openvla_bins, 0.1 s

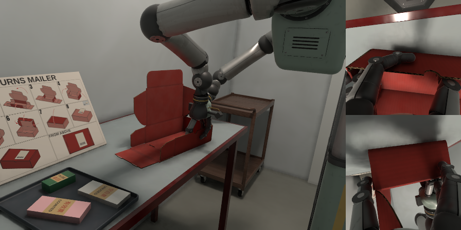R 87 26 1164, -44 64 -63, 85 8 -52, 126, tips 0 -76 145, 23 74 147, 0 83 142, -23 74 147. L 102 87 1063, -3 93 36, -69 24 -69, 126, tips 0 81 142, 23 10 129, 0 -63 150, -23 -63 151. Base. Camera 407, 6 -96 -28

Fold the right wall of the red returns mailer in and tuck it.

129 125 128 124 127 131 224 128 128 128 128 128 128 128 126 129 128 128 128 128 128 128 128 128 128 255 128 128 128 128 128 128 128 128 128 128 128 128 128 128 128
